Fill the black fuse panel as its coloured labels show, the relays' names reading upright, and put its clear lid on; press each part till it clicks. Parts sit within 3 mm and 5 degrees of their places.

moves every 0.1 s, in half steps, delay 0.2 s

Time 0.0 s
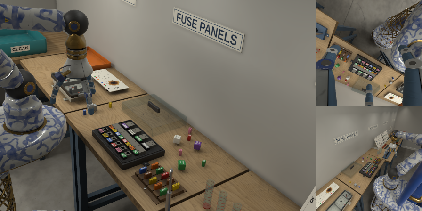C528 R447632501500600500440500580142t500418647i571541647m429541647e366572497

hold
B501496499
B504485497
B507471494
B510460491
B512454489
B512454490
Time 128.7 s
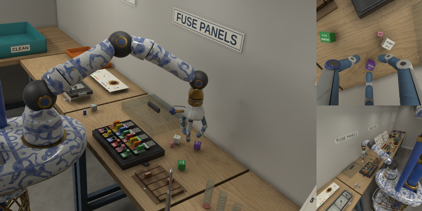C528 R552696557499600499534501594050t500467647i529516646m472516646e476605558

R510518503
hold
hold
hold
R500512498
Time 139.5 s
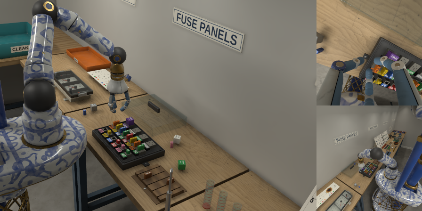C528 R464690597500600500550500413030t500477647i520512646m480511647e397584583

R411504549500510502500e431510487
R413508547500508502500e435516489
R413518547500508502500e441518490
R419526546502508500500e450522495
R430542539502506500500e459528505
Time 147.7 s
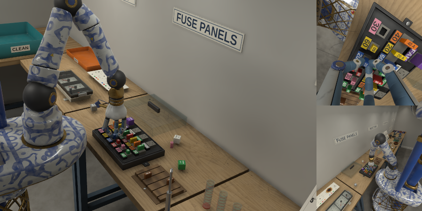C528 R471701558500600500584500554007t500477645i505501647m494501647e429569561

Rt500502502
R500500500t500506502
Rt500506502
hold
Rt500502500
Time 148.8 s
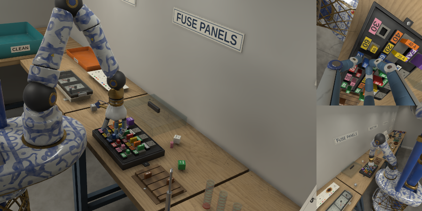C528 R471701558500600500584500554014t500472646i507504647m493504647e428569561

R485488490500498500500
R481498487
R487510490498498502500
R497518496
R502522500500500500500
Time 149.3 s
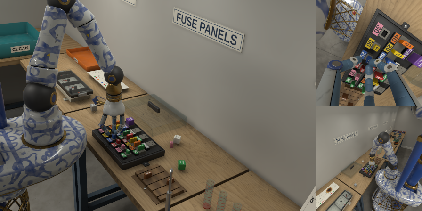C528 R469696556500600500583500556014t500472646i507504647m493504647e424565556

R500526500i501503501m500502501
Ri501505502m499503502
R498516500i502508503m498506503
Ri502510504m497507504
Ri501510504m498507504
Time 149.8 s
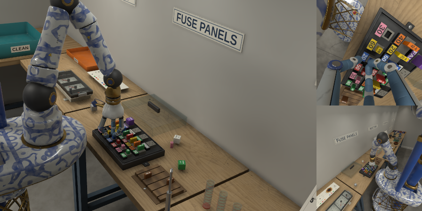C528 R468699556500600500583500556012t500472646i506502645m494502645e427566557

R500514502i502505503m499505503
R500504502i500502501m500501501
R504492503t500499500i501500500m499500500
R516482504500496500500t500498500i503500500m497500500e491498505
R531476506500490500500t500493500i512506500m488506500e497500508
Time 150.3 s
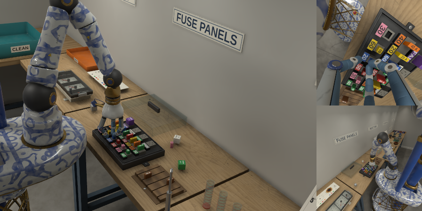C528 R468698556500600500583500556013t500472646i507504646m494504646e426566557

R559480512500482500500t500488500i520512501m480512501
R587486516500476500500i518512501m482511501
R599494517500474500500t500496500m488508501
R603498518500472500500t500501500
R603500518500472498500t500503500
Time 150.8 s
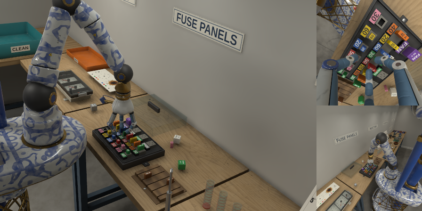C528 R483694559499600500574501568049t500460647i525514646m475514647e432570561

R602500520500472498500t500504500e560542520
R602500520500472498500t500505500e560544518
R603502518500472498500t500504500e563546512
R603506518502472498500e566550505
R601512517502472498500e564554500
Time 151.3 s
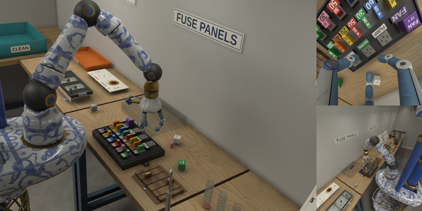C528 R511694564499600499553501585051t500465647i528516647m472516647e450582567

R592518518502474498500e563558498
R583526515500476498500
R555532509501484496500
R527532506503492496500
R510518503
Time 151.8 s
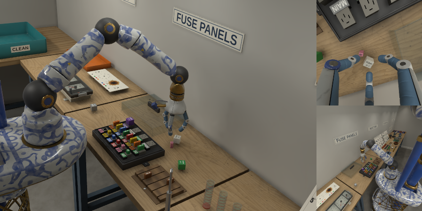C528 R534698568498600499533501594050t500467647i528516647m472516647e464595567

hold
hold
hold
R500512500
R500524498
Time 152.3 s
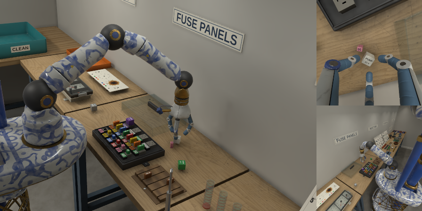C528 R537702569500600500530500595050t500467647i528516647m472516647e467599567

R500526498
R500518498500498500500
R500510500
R500504500
hold
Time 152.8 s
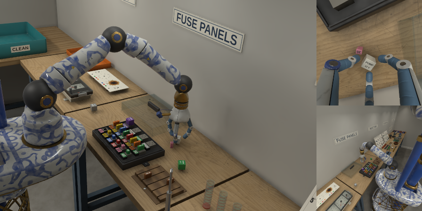C528 R537707569500600500529500596050t500467647i528516647m472516647e469601567

hold
Rt500505500i496497500m505497500
hold
Rt500505500i496498500m505497500
Rt500505500i496498500m505497500
Rt500505500i496498500m505497500
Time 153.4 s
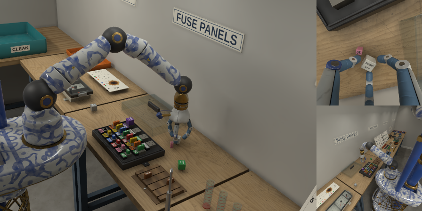C528 R537707569500600500529500596041t500471647i525514647m476514647e469601567

Rt500505500i496498500m505497500
Rt500505500i496498500m505497500
Rt500501500i499500500m502499499
Rt500507497i490494496m511494495
Rt500514493i481489490m519489489
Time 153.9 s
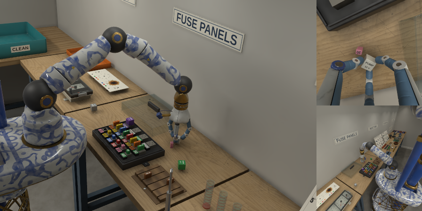C528 R537707569500600500529500596032t500477647i522512647m480511648e469601567

Rt500519490i475486485m525486484
Rt500518491m524486485
R498488500500502500500t500517492m524487486
R498470500500506500500
R490452501500520500500
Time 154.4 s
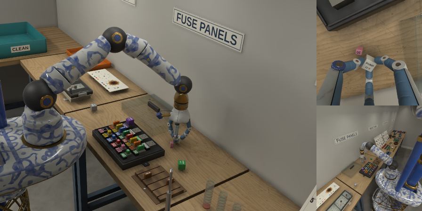C528 R537707569500600500529500596027t500479645i520511646m482510646e468601567

R477440503500540500500
R465442505500554502500e455464518
R459456507500562502500
R455472506500564502500
R455482506500564500500
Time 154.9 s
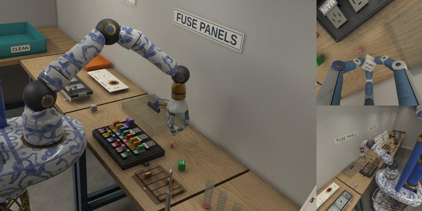C528 R533695569500600500554500584027t500479645i520511646m482510646e461593568

R453488506500564502500
R453492508500566502500e458490525
R455494508500564502500
R453496508500566502500
R453498506500566502500
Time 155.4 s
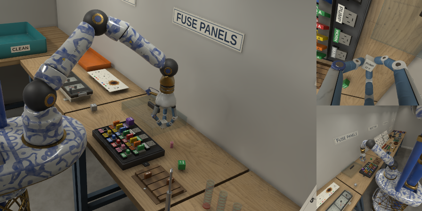C528 R519690571500600500595500533027t500479645i520511646m482510646e447587575

R453500506498566502500i476488486m524488486
R453502508498566500500e456500524
R453502506500566500500e456502524
R455502506500564500500e459502521
R455504506500564502500e459504519
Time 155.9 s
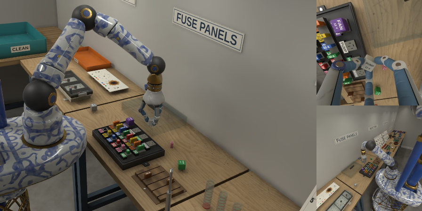C528 R506690573500600500596500472027t500479645i520511646m482510646e436585580

R457506508500562502500e461506519
R459510507500560502500e463506519
R465514505500548500500e472508516
R477518503500532500500
R488516500500516502500
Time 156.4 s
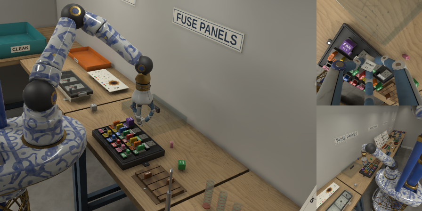C528 R495692574499600500565500424027t500479645i520511646m482510646e425587585

Ri475489486
R500502500500502500500
hold
hold
R500506498500500498500
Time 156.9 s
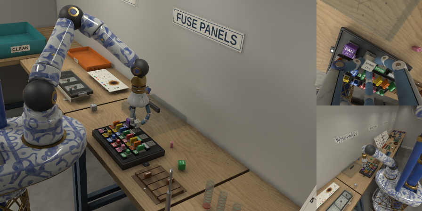C528 R492695575499600500556500417027t500480645i520511646m482510646e425588586

R500512498500502498500
R500516498
R500516498
Rt500516493m525489486
hold
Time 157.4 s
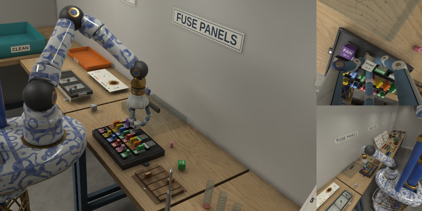C528 R492697574500600500555500416027t500480645i520511646m482510646e426589586

R500504500
hold
Rt500516492i474488485m526488485
R500510502t500517491i473487484m527488484
R500514502
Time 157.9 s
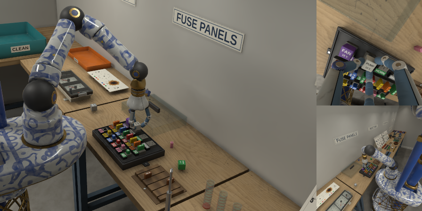C528 R492698574500600500555500416027t500480645i520512646m482510646e426589586

R500512500t500517492
hold
Rt500516493
hold
Rt500512495i479490489m521490489
Rt500504498i492496497m508496497
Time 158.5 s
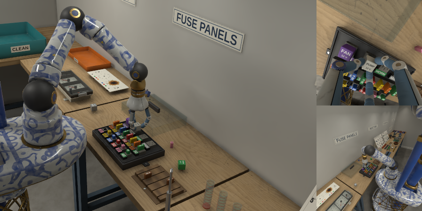C528 R492698574500600500555500416027t500481645i520512646m482511646e426589587

R502506502t500499500i500500501m500500501
Ri501500500m499500500
R500502500t500498500i501501500m499501500
Rt500497500i502501499m499502499
R500494498t500496500i503502500m498502499
R500486500t500498500m498502499
R500478500t500499500i501501500m498502500
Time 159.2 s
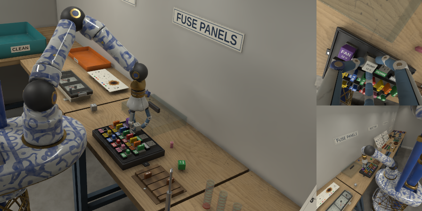C528 R492699574500600500555500416032t500478645i522513646m479512647e426590587

R500474502t500498501m497501500
R500474502500498500500t500496501i501500500
R500482502t500496501
Rm499500501
Rt500499501
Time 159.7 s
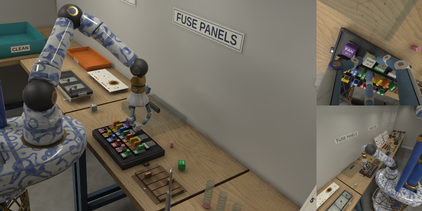C528 R492693575500600500555500417039t500474646i524514646m476514646e424587585

hold
Rt500508501i491495501m509495500
Rt500519500i488493502m513493501
Ri487493501m514492500
Ri489494499m511494499
